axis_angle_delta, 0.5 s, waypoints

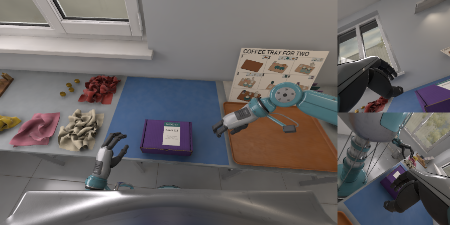R 341 -222 948, 0 0 -100, -11 99 0, 40, tips 15 19 124, 21 74 125, 4 75 125. L 309 171 932, 79 -39 -48, -56 -12 -82, 32, tips 15 -23 125, 21 -71 125, 4 -70 125. Base. Head 0 56. Camera 115 0 1427, 56 0 -83, 0 -100 0

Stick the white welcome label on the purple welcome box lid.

right position: 0.0 0.0 0.0; rotation: 0.90 -0.39 0.18 0.2; gripper: 4.1; thumb: 0.0 0.0 0.0; index: 0.0 -0.1 0.0; middle: 0.0 0.0 0.0
left position: -0.5 6.3 1.7; rotation: -0.34 -0.91 0.25 0.5; gripper: 4.0; thumb: 0.0 0.4 0.0; index: 0.0 -0.4 0.0; middle: 0.0 -0.4 0.0
base: 0.0 0.0 0.0
